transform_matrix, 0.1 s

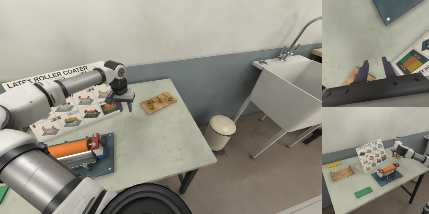R 740 32 100, 1 0 -100, 34 94 0, 38. Base. Head -15 45. Camera 248 -22 579, 68 -19 -71, -27 -96 0
matrix: -0.939 0.344 0.007 0.740 0.344 0.939 -0.002 0.032 -0.007 0.000 -1.000 0.100; gripper: 0.038
base: 0.000 0.000 0.000
head: -0.268 0.788

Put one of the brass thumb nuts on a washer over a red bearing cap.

matrix: -0.979 0.202 0.007 0.760 0.202 0.979 -0.001 -0.019 -0.007 0.000 -1.000 0.089
